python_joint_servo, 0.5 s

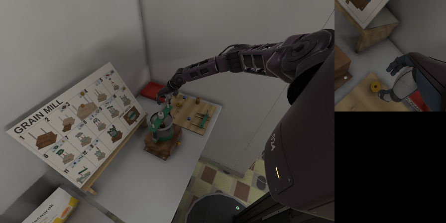R joints 30 59 -55 65 77 -27 1, 487 -419 100, -6 7 -100, 100 -3 -6, 41, tips 12 13 104, 20 66 105, 5 66 105, -8 34 55, -18 33 50. Torso joints 851. Base. Camera 262 182 742, 22 -63 -74, -96 -29 -4
arm.servo_j([0.531, 1.032, -0.969, 1.126, 1.342, -0.480, 0.012])
arm.gripper.move(0.041)
arm.move_thumb(0.012, 0.013, 0.104)
arm.move_index(0.020, 0.066, 0.105)
arm.move_middle(0.005, 0.066, 0.105)
arm.move_ring(-0.008, 0.034, 0.055)
arm.move_little(-0.018, 0.033, 0.050)
torso.move(0.851)
base.move(0.000, 0.000, 0.000)

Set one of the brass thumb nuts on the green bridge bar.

arm.servo_j([0.501, 0.862, -0.976, 0.876, 1.273, -0.307, -0.039])
